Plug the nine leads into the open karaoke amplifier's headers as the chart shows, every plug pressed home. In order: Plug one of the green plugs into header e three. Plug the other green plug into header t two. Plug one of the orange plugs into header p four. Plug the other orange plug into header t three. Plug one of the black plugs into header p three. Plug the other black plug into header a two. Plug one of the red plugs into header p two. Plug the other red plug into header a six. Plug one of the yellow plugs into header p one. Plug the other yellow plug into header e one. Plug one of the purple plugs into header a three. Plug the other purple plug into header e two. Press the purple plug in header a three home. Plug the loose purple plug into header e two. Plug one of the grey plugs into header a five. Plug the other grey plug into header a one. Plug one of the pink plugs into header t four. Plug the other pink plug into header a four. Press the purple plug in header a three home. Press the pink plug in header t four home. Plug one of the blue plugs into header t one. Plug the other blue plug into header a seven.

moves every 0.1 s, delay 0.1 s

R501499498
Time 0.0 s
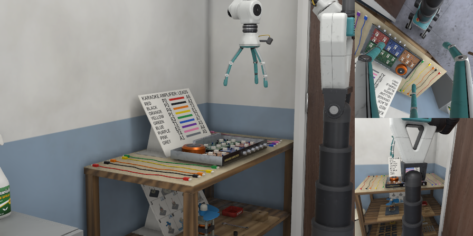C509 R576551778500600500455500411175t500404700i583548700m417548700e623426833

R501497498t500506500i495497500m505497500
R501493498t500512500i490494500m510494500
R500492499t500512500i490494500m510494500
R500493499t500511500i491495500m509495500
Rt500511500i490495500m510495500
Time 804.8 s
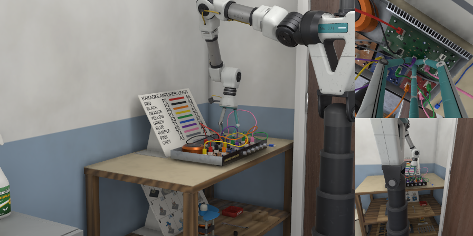C509 R557620841489599492554513583006t500490699i500507697m492506699e540470811

R501504498
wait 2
R501504498t500523491i480481488m527483486
R501505498m528483486
Rt500524490
R501506498
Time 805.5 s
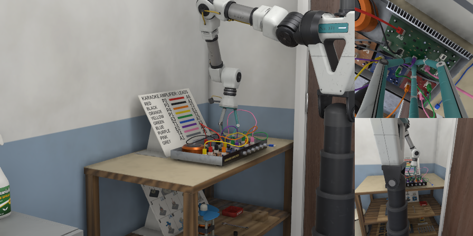C509 R557621841489599492554513583006t500490699i500507697m492505699e540470811

hold
hold
hold
R501501502
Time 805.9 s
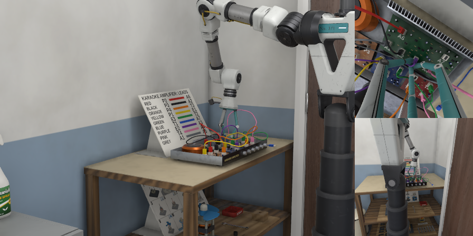C509 R557622840488599491554514583007t500494697i487505692m495493696e540471812

hold
hold
R502499501t500515495i500488498m520499493e502501503
R502497500t500513496i502491499m518500494
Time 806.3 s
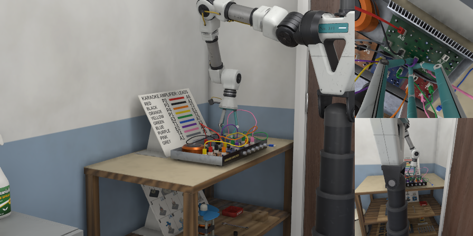C509 R557622840488599491554514583008t500494697i486504692m493492696e540471812

Rt500508498i507494501m513503497
R503497501t500501500i515498504m504508500
R503497501t500491501i525504506m492510502
R503497502t500495501i520501506m496509502
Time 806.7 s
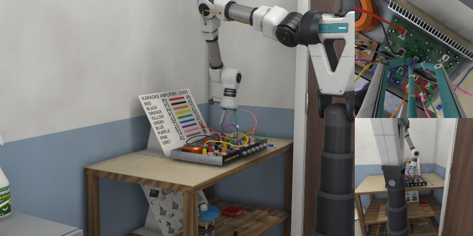C509 R557621839488599491554514583007t500493698i490507694m492495697e541470812

Rt500492501i524501505m494510502
R502498501t500492501i520501502m494508501
Ri517502501
R502498501i503501500
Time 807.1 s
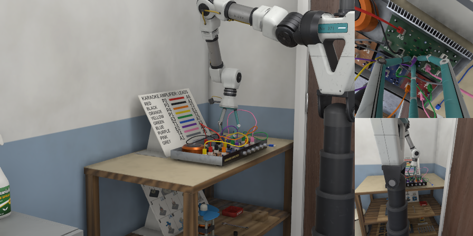C509 R557621840488599491554514583024t500483700i519510700m485507699e541470812

Ri494500499
R501499501i492499499
R500499500
hold
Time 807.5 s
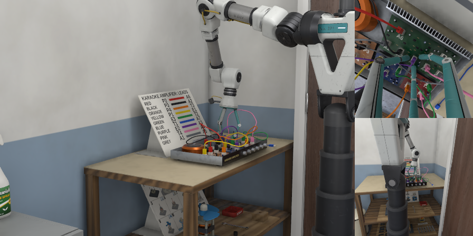C509 R557621841489599491554514583030t500479700i519511700m482510699e541470812

hold
hold
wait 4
R502488499t500503500i498499500m502499500
R502475499t500505499i495497499m505498499
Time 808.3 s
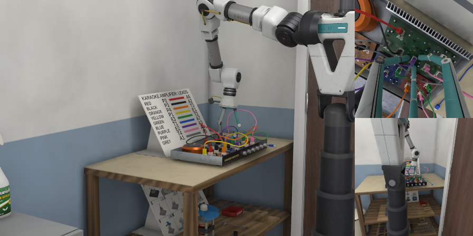C509 R557621841489599491554514583029t500479700i518510700m482510699e541470812

R503458499t500502500i498499500m502500500
R506448500
R519445501500500499500e499472477
R533451505500499498500m499500500
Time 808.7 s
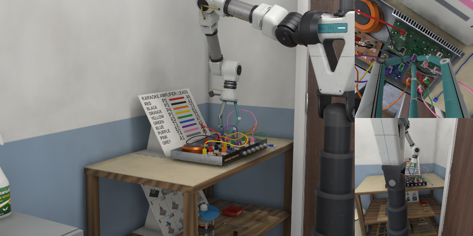C509 R558611841489599492554513583022t500483700i515508699m485509699e539463806

R546466517500498497500
R552483530500496497500
R552499542500491497500
R550510548501485497500
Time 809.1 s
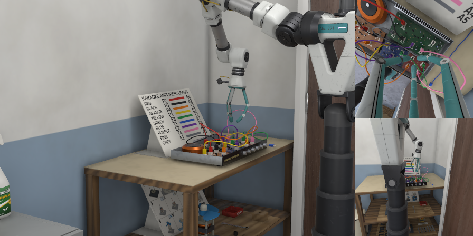C509 R570598845491599492553512584023t500482700i515509699m484509699e540458804

R548517549502476497500
R546520544502468497500e514539538
R543519534502460497500
R541517525502456497500
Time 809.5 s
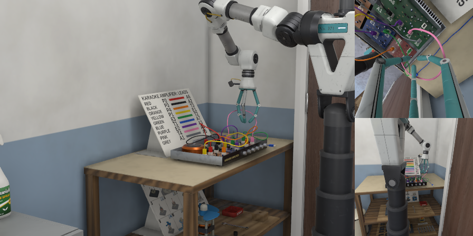C509 R586602860496600491533510594023t500482700i515509699m484509699e544470816

R538515516501453497500
R536513511500453498500
R533514506499452498500
R532515503499452498500
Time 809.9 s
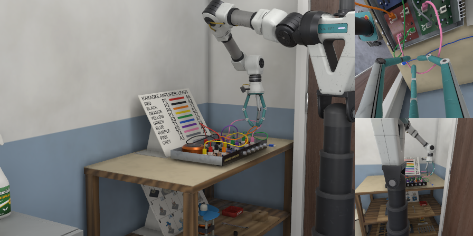C509 R599608867504600492484509598023t500482700i515509699m485508699e548479823

R530519497498452498500m499501501
R528522492497453498500
R524524489497458498500
R520525488497464498500m496502502
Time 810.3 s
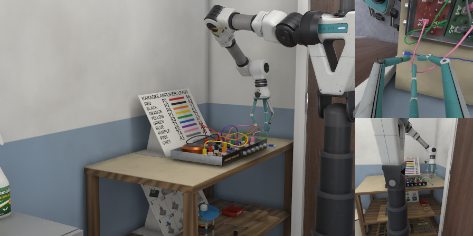C509 R609614867509599493436511576021t500482700i515509699m488508699e550485827

R514523490498475499500m495501502
R509521493498484499500m494501501
R505514496m493500501
Rm492500501
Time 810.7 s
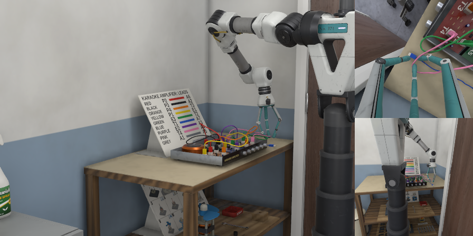C509 R614622864513599494415514551022t500482700i515510700m488509699e552489829

hold
Rm491500502
Ri501498500
Rm490501502
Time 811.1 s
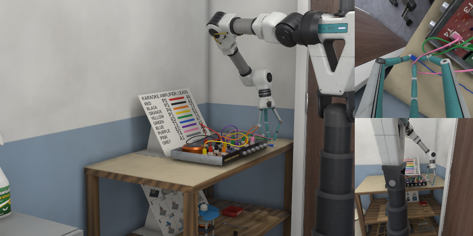C509 R614624864513599493414515548022t500482700i515510699m487509699e552491830

Ri501498500
Rm490501502
Ri502498500m490500502
Rm490500502
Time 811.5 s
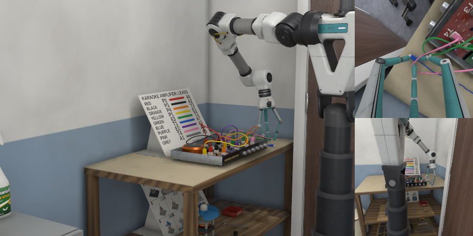C509 R614624864513599493414515548022t500482700i514509699m486509699e552491830

Rm489500502
Ri503498501
R499497500501500501500m489501502
R495494500502500503500
R490489501504500505500t500496500i506500500m486503502
R486485501505500507500i507501500m486504502
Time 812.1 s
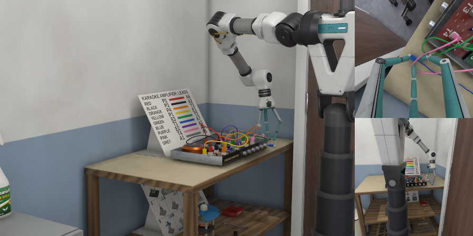C509 R614624864513599494413514548023t500482700i515508700m484509699e552490830

R484481502506501509500t500496500i507502500m487504501
R482478502507501512500t500497500i507503500m489504501
R483477503507501512500t500497500i506503500m492503500
R486479503507500511500i502502500m496502500
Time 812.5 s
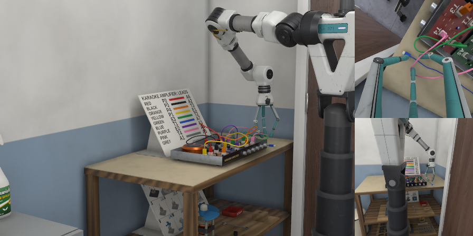C509 R608619865504600500413503549040t500477700i523511700m472513701e551486828

R490484503505500508500i498501500m500501500
R494490501503500505500t500499500i496500500m503500500
R498495500m504499500
Rm506498499
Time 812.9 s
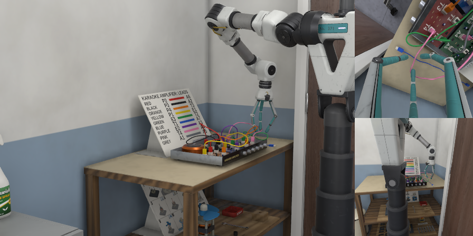C509 R604614867494600507413492549044t500475700i523513700m470515701e550482827

Rm506498499
Rm505499499
hold
hold
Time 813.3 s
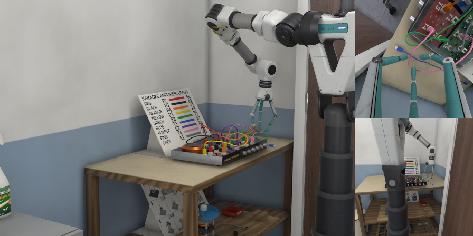C509 R603613867493600507413491549039t500474700i522512700m477513700e550482827

hold
hold
R500499498
hold
